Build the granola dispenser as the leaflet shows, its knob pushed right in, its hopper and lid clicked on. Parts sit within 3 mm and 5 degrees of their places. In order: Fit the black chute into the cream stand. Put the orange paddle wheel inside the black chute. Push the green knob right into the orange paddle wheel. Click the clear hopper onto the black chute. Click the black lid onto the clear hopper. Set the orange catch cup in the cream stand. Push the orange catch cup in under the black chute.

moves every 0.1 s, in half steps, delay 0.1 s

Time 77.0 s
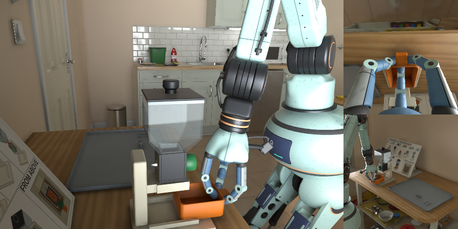C515 R524575366485599497469492405013t500482646i518511646m496503645e561440406

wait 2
Rt500511495i487491493m510494493
Rt500501500i499500500m501500500
Rt500498500i502501500m498501500
Rt500496500i503501500m497502500
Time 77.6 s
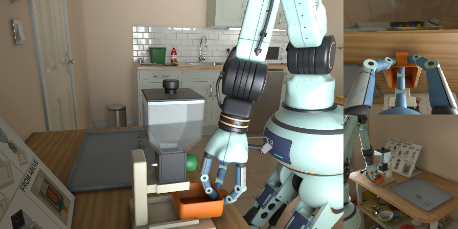C515 R524575366485599497469492405016t500481646i519512646m495504646e561440406

Rt500493500i506503500m488506500
Rt500492500i507503500m483509500
Rt500496500i503502500m487507501
Rt500500501i498499500
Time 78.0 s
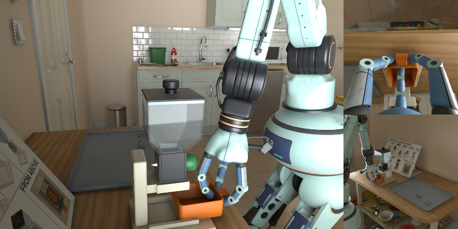C515 R524575366485599497469492405031t500474646i524514646m486509646e561440406

R504496500500498502500
R512488499498496506500t500501500
R520478501498496506500
R522472504498496500500
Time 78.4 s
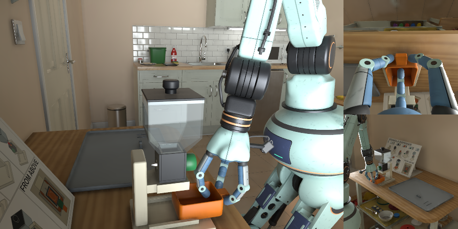C515 R525574366483598496470491405035t500474647i523513646m479512646e563439407

R528474506500498494500
R539482509503500490500
R547494511503500486500
R551506512503500486500
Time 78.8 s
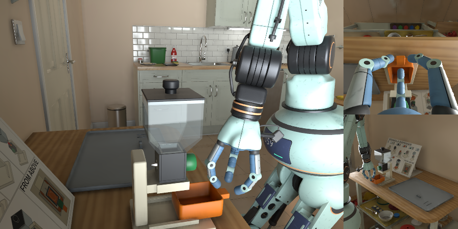C515 R531569367485599496472492404035t500474646i522513646m479512646e567434410

R541518509503500488500
R528532504
R508532501
R488520497
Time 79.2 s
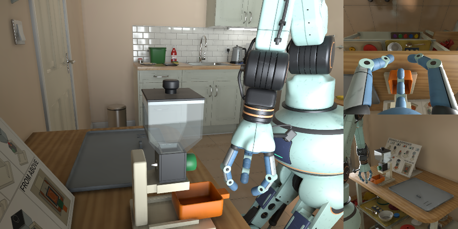C515 R540573369493600498471496404035t500474646i522513646m479512646e567434408

R468508494500500506500
R457506491497500514500
R453506491495500520500m499500500
R453506491494500524500
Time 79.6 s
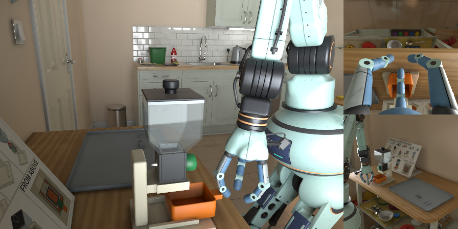C515 R535576368488599497471494404035t500474646i522513646m479512646e565437406

R461504491496500522500
R470502492497500518500
R478502492497500514500
R484500495497500508500
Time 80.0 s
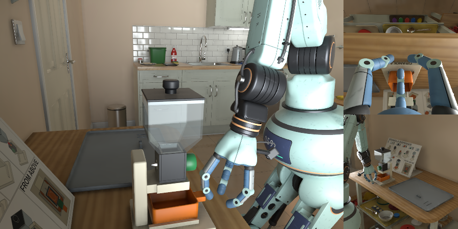C515 R526577366474596494473486405035t500474646i522513646m478512646e564439405

R488500497498500504500
hold
Rm496502501
Rm495503502
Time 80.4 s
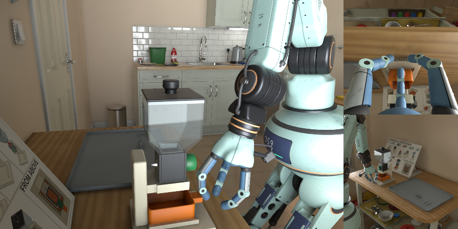C515 R524577365470595492473484405033t500474646i522513646m481511645e563440405

hold
R510494503t500488500i511506500m481510502
R531482508m479512502
R553466514m480511500
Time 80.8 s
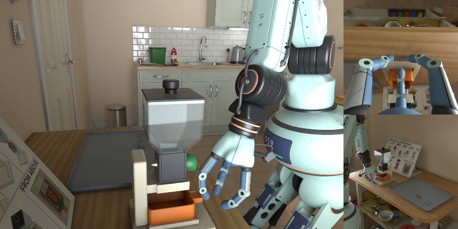C515 R524576366470595492473484405039t500472647i524514646m477513646e564439405

R571448517m495503500
R579436518t500499500m503498499
R579430520m506496500
R567440517
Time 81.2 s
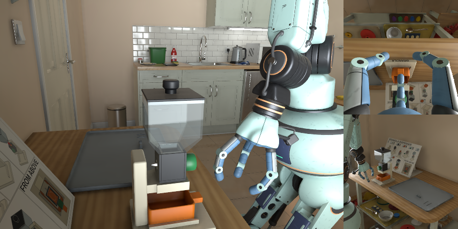C515 R538565369470595492474484405064t500462646i533519646m462522647e574429411

R555452514
R535470509
R514488503m501500500
hold
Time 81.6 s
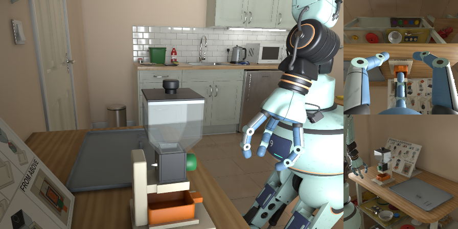C515 R550554372470595492474484405060t500462646i533519646m467519647e584421420

hold
hold
hold
hold
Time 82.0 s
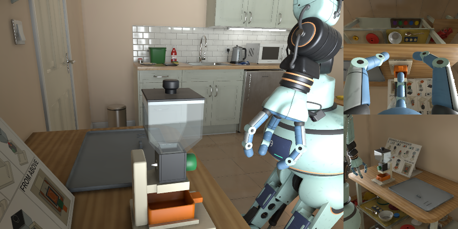C515 R550554372470595492473484405060t500462646i533519646m467519647e584421420

hold
hold
hold
hold
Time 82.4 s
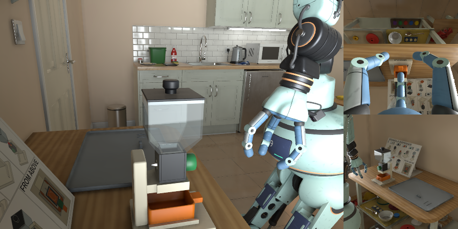C515 R550554372470595492473484405060t500462646i533519646m467519647e584421420

hold
hold
hold
hold
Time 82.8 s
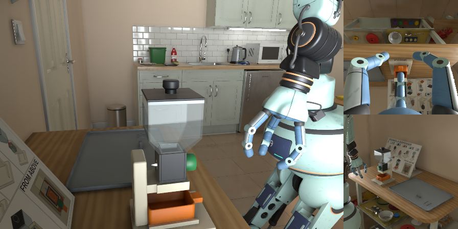C515 R550554372470595492473484405060t500462646i533519646m467519647e584421420

done
